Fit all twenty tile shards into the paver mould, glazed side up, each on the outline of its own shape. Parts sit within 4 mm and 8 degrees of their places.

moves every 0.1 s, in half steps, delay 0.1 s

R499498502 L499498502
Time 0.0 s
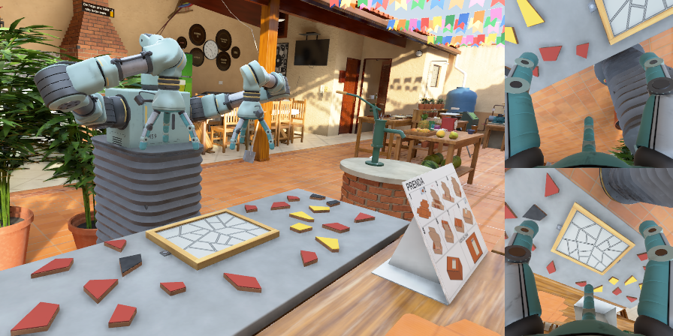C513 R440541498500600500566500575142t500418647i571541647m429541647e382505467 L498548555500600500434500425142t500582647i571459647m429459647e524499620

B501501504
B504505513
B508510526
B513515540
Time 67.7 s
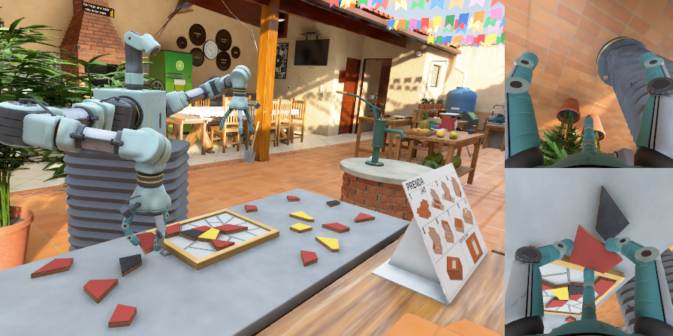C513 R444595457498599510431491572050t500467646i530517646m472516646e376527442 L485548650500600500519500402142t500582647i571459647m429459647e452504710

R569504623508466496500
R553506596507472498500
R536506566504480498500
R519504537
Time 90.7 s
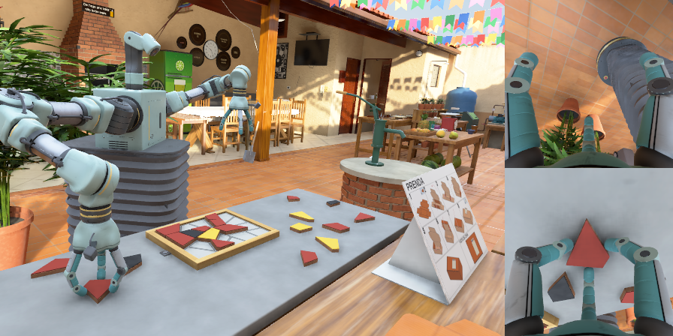C513 R421607420500600500403500525049t500468647i528516647m472516647e361520446 L485548650500600500519500402142t500582647i571459647m429459647e451504710

Rt500505500i495497500m505497500
Rt500502499i497498499m502499499
Rt500504498i493496497m506496497
Rt500506498i492495497m508495497
R499494502t500506498m508496497
R499482502
R499466504i493496497e493500502
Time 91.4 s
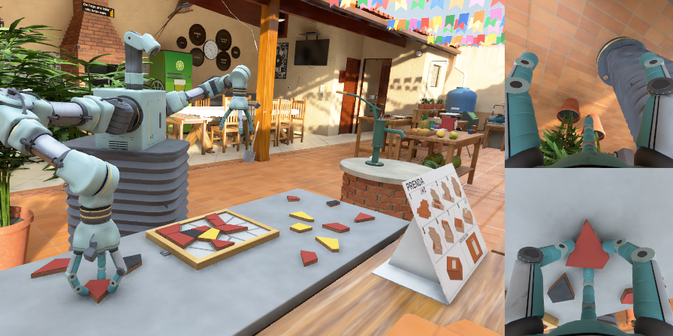C513 R421607420500600500403500525045t500469646i526515647m473515646e361520446 L485548650500600500519500402142t500582647i571459647m429459647e451504710

R504454517500502500500
R513446537497508500500
R528444573495516503500
R544446610492526504500
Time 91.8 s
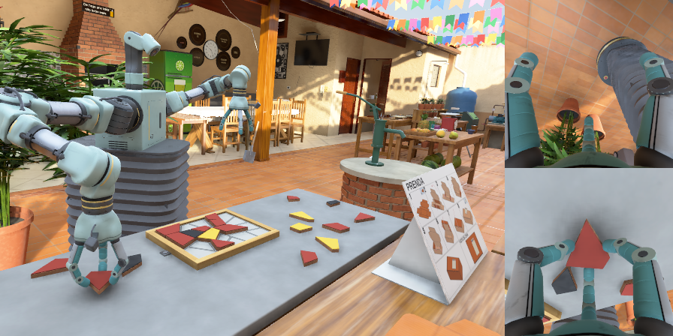C513 R422600423500600499404500527045t500469646i526515647m474515646e359519447 L485548650500600500519500402142t500582647i571459647m429459647e451504710

R555460640489532504500e535506490
R562476656486536504500e559520482
R566488662485538503500e590536476
R567494663484540500500e617548475
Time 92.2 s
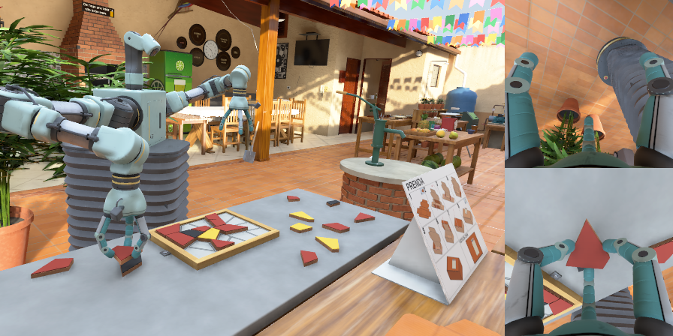C513 R432595444497600493410500543045t500469646i526515646m474515646e367521444 L485548650500600500519500402142t500582647i571459647m429459647e451504710

R569496664484540500500
R566496664484540500500
R566498664484540500500
R566500664484540497500
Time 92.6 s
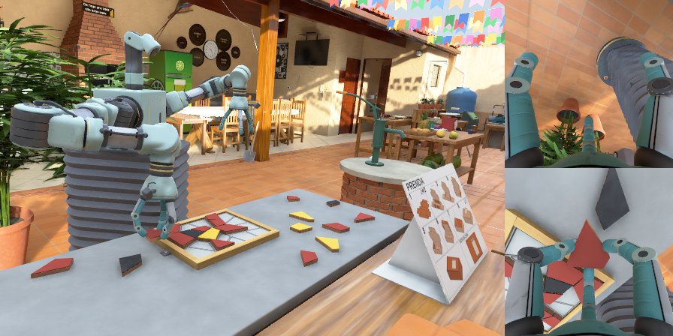C513 R443594470493599485421504561045t500469646i526515646m474515646e392530441 L485548650500600500519500402142t500582647i571459647m429459647e451504710

R561502655484536497500
R555504640487532497500e694546561
R541506610490526499500e655528561
R528506576493518499500e606508547
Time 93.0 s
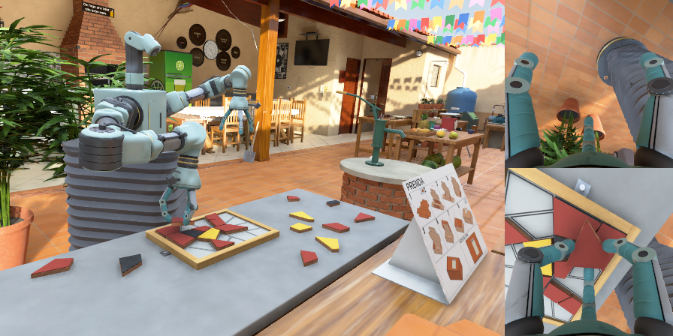C513 R453595494491597478435511575045t500469646i526515646m474515646e424539449 L485548650500600500519500402142t500582647i571459647m429459647e451504710

R514504543496510499500e559502529
hold
hold
hold
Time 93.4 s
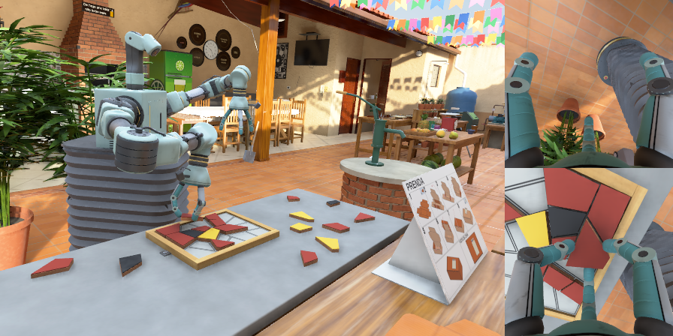C513 R456596502490597476440513579045t500469646i526515646m474515646e431539453 L485548650500600499519500402142t500582647i571459647m429459647e451504710

hold
hold
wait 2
R497498497
hold
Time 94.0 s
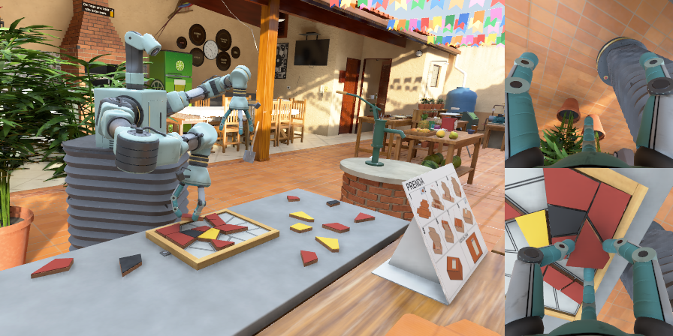C513 R456596502490597476439513578045t500469646i526515646m474515646e431539453 L485548650500600500519500402142t500582647i571459647m429459647e451504710

hold
hold
hold
R500504500i493497498m506496498
R500514500498502499500t500504499m505497499
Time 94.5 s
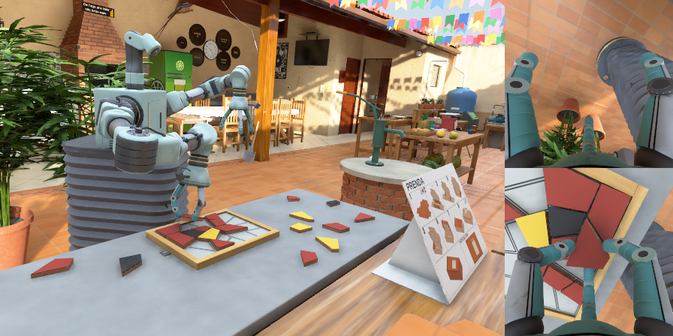C513 R456597501490597476439513578045t500469646i526515646m473515646e431539453 L485548650500600500519500402142t500582647i571459647m429459647e451504710

R500522500i494497499
R499524502i495497499
R499520502
R499514502t500503499i496498499m504498499
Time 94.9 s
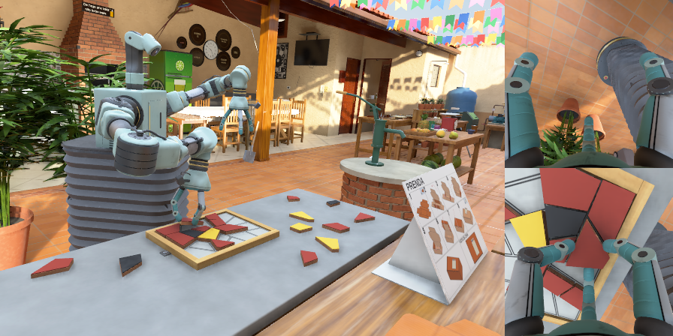C513 R456601501490596476440514579046t500469646i526516647m473515647e431542453 L485548650500600500519500402142t500582647i571459647m429459647e451504710

Rt500501500i499499500m501499500
R498502499t500499500i501500500m499500500
Rt500498500i502501500m498501500
Rt500497500i503502500m497502500
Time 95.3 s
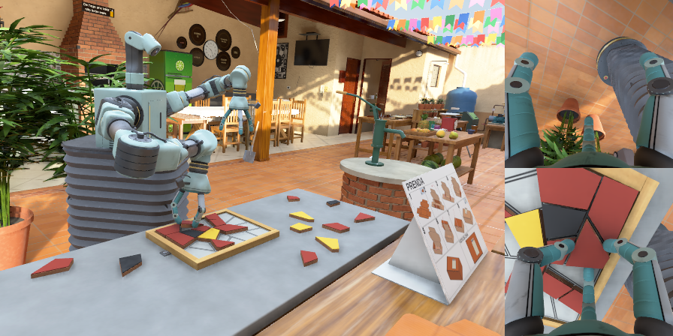C513 R456602501490596476440514579048t500468647i527516647m471516647e431542453 L485548650500600500519500402142t500582647i571459647m429459647e451504710

Rt500497500
Rt500498500
Ri502501500
R499496502i502501500
R499486502i501501500
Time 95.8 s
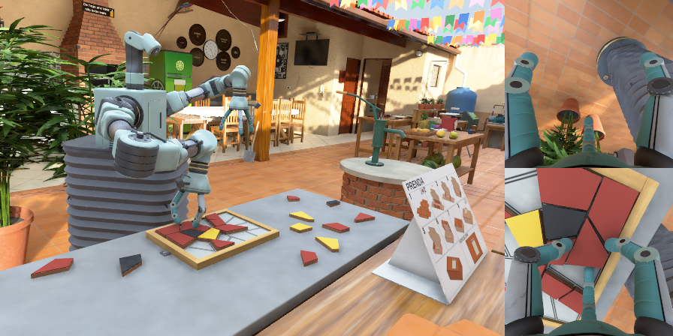C513 R456602501490596476440514579053t500465647i530518647m470517647e431542453 L485548650500600500519500402142t500582647i571459647m429459647e451504710

R497474500m498501500
R492464488501502498500m499501500
R480462471503506497500t500496500i503501500m497502500
R459472440505510497500
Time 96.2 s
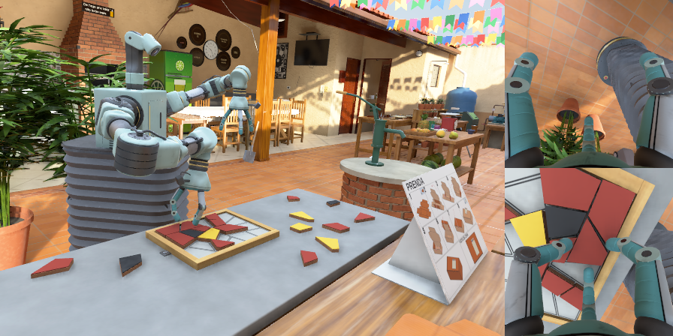C513 R456598500490597476441514579055t500465647i531518647m469518647e429540451 L485548650500600500519500402142t500582647i571459647m429459647e451504710

R440484413508514494500
R422492391509520492500
R410496380508522491500
R401496378508524491500
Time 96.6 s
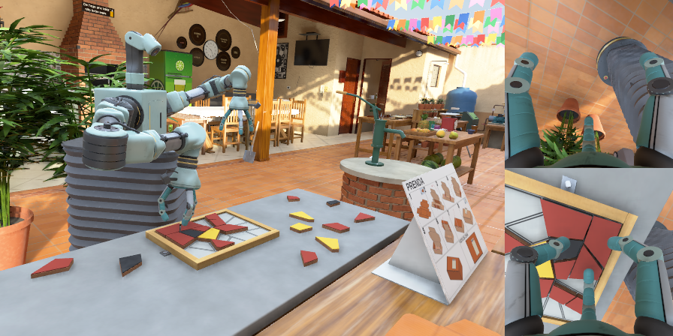C513 R447596487492598481448512585061t500461647i533519647m466519647e403534443 L485548650500600499519500402142t500582647i571459647m429459647e451504710

R394496380509524492500
R390496385511524491500e290426517
R386496389511524491500e300434536
R381498396511524491500e317446553
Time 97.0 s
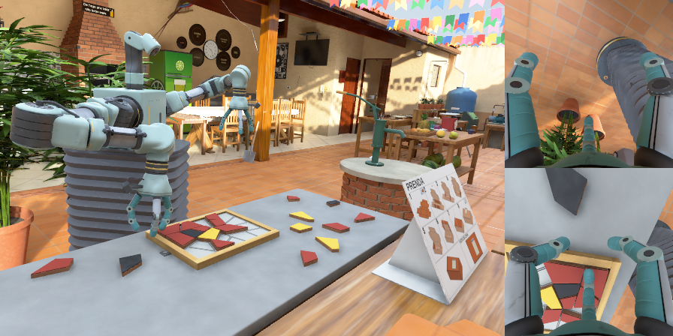C513 R430596468494599487460510591061t500461647i533519647m466519647e368522444 L485548650500600500519500402142t500582647i571459647m429459647e451504710

R376498402511524493500e332456563
R370500407511524493500e352464571
R369502414511524493500e363474576
R373506425509522495500e389484571
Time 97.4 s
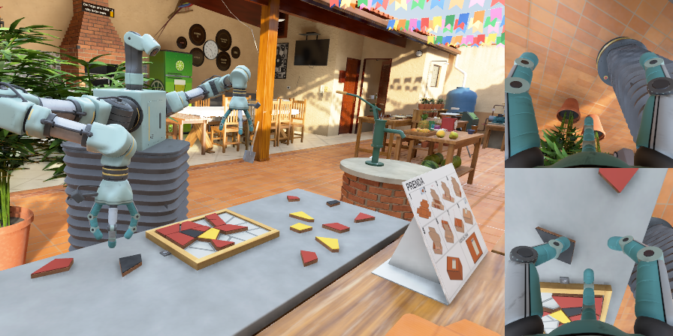C513 R410596452497600494473505596061t500461647i533519647m466519647e342515455 L485548650500600500519500402142t500582647i571459647m429459647e451504710

R382512435509520495500
R406516453505516497500
R433518468504510498500
R463514485501506498500
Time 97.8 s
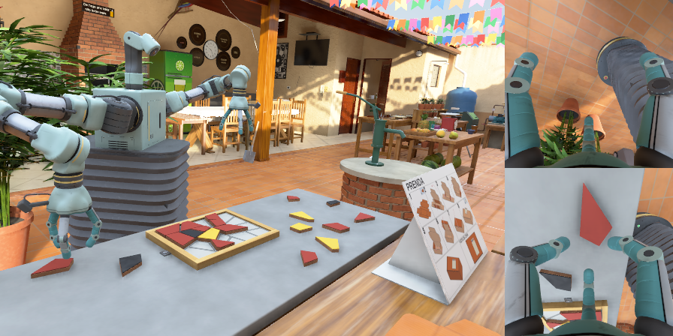C513 R392598442500600499484501599061t500461647i533519647m466519647e329514464 L485548650500600500519500402142t500582647i571459647m429459647e451504710

R482506493
hold
hold
hold
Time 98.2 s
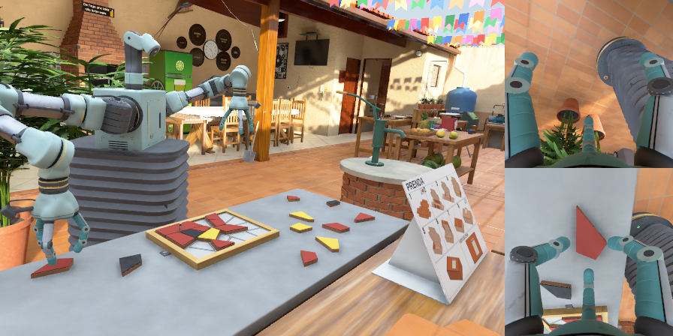C513 R389600440500600500486500599061t500461647i533519647m466519647e328515465 L485548650500600500519500402142t500582647i571459647m429459647e452504710

R499518504
R499536504
R499544504
R499534502t500504500i496497500m505498500
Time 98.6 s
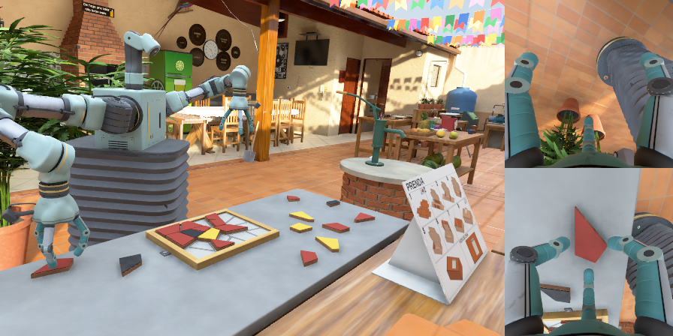C513 R389604441500600500486500599061t500461647i533519647m466519647e329517464 L485548650500600500519500402142t500582647i571459647m429459647e451504710

R499520502t500505500i495497500m505497500
Rt500505500m505497500
Rt500505500i495497500m505497500
Rt500505500i499499500m505497500
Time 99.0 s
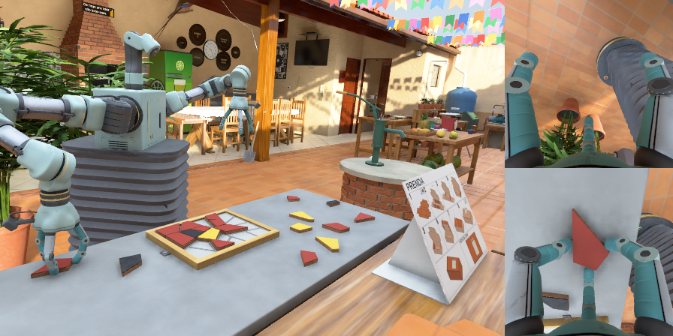C513 R389607441500600500486500599050t500467647i529517647m472516648e330518464 L485548650500600500519500402142t500582647i571459647m429459647e451504710

Rt500502500i496498499m504498499
Rt500505498i492496497m508496497
Ri491495497
R499496502
R499482502
R500468503
R512454507502498501500
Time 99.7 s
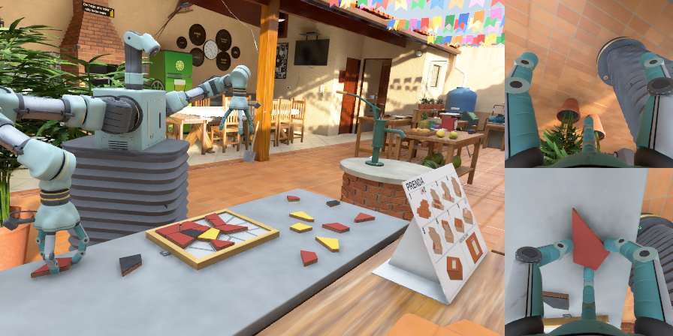C513 R389605441500600500486500599049t500467646i529516647m472516647e329517464 L485548650500600500519500402142t500582647i571459647m429459647e451504710

R533448514500494503500e522484487
R572446529502488504500e548490464
R609448544502484504500e582498443
R636462562503480505500e614508426
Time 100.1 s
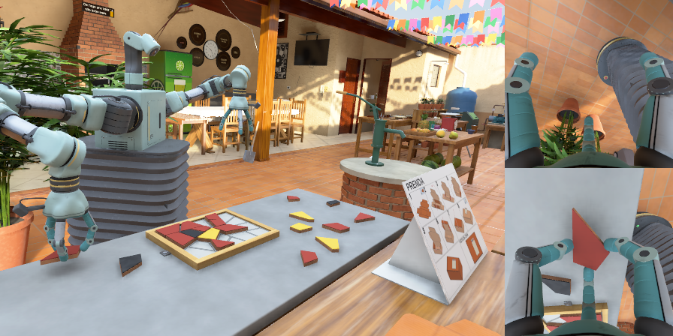C513 R399597444498600500481499598049t500467646i529516647m472516647e335515460 L485548650500600500519500402142t500582647i571459647m429459647e451504710

R649478575502480507500e640520419
R651490584504478508500e655538421
R650496592504478508500
R647496599505476507500
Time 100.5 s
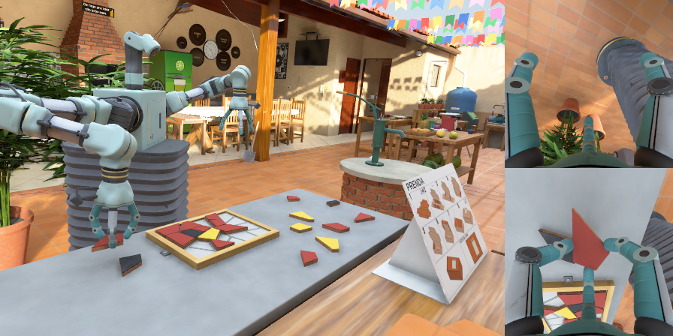C513 R423595456494600502469496595049t500467646i529516647m472516647e359519447 L485548650500600500519500402142t500582647i571459647m429459647e451504710

R642498608503476505500
R635498616503478505500
R630496622503478505500
R622496628506478505500
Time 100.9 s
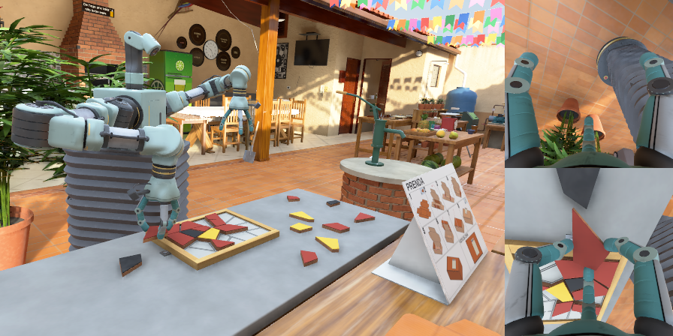C513 R446595474489599503457493590049t500467646i529516647m472516647e389529441 L485548650500600500519500402142t500582647i571459647m429459647e451504710

R617496634506478505500
R609496641506476505500
R602496646505476507500
R596498650506476505500e678530581
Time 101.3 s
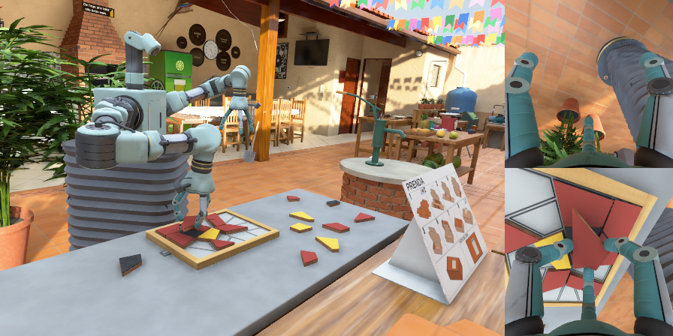C513 R465595496485599504446488584049t500467646i529516647m472516647e420538447 L485548650500600500519500402142t500582647i571459647m429459647e451504710

R588500654506478505500
R577502648506480505500
R563502636506482505500
R545506605505486504500
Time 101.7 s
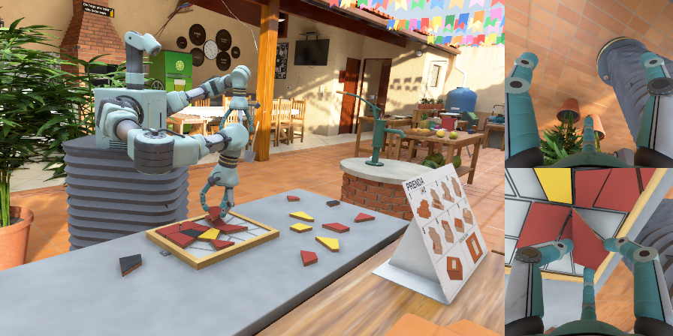C513 R479595520481598506437484576049t500467646i529516647m472516647e445542462 L485548650500600500519500402142t500582647i571459647m429459647e451504710

R529506574503490503500
R514504540503494500500
hold
hold
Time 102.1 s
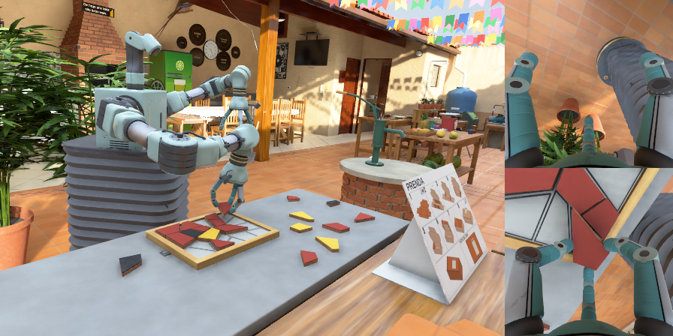C513 R483597529480598506434482573049t500467646i529516647m472515647e452543469 L485548650500600499519500402142t500582647i571459647m429459647e451504710

hold
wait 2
R500506500t500504499i492497498m506498498
R500516500i493497498m506499498
R498524499t500503499
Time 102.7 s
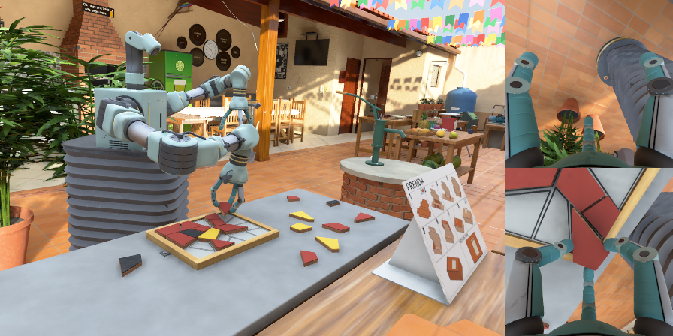C513 R483597529480598506434482573049t500467646i529516647m472516647e452544469 L485548650500600499519500402142t500582647i571459647m429459647e451504710

R498526499i494497498m505499499
R498522499
R498516499t500502500i496498499m504499500
Rt500501500i498499500m501500500
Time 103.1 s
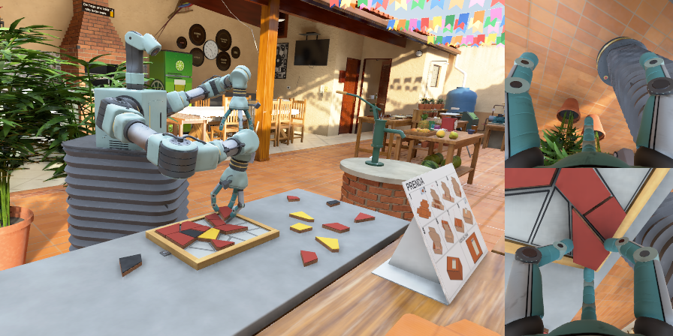C513 R483601529480598507434482573050t500467646i529516647m472516647e452546469 L485548650500600500519500402142t500582647i571459647m429459647e451504710

Rt500499500i501500500m499500500
Rt500498500i502501500m498501500
Rt500496500i503502500m497502500
Rm497502500
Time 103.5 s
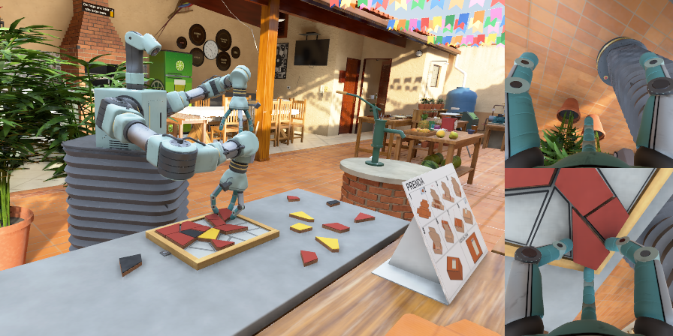C513 R483602529480598507434482573053t500466647i531517647m471517647e452546469 L485548650500600499519500402142t500582647i571459647m429459647e451504710

Rt500498500m497502500
hold
Rm498501500
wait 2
R498486499
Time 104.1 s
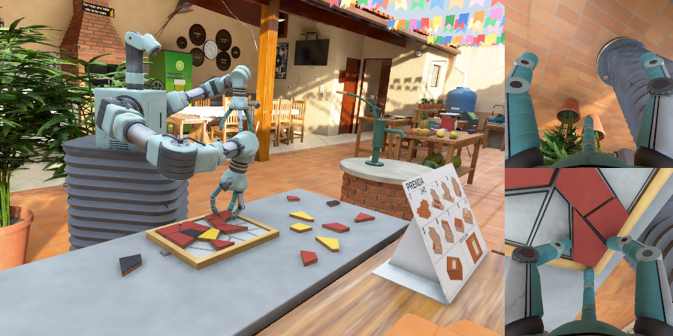C513 R483602529480598506434482573058t500464646i532518647m468519647e452546469 L485548650500600499519500402142t500582647i571459647m429459647e451504710

R498474499
R497462500498500499500
R497454500497500495500
R496446502496500486500
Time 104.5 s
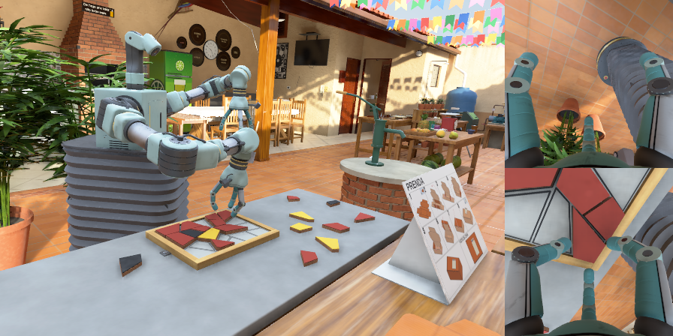C513 R483598529481598506434483573058t500463647i532518647m468519647e452544469 L485548650500600500519500402142t500582647i571459647m429459647e451504710

R497438500494500479500
R494438501492500475500
R494442501492500475500i500500499
R494456501494500479500
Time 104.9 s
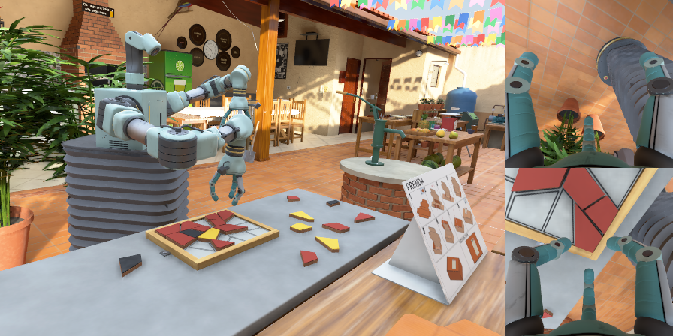C513 R483588529493600502432494573058t500463647i532518647m468519647e452538468 L485548650500600500519500402142t500582647i571459647m429459647e451504710

R497470500496500486500
hold
R498492499498500496500
hold
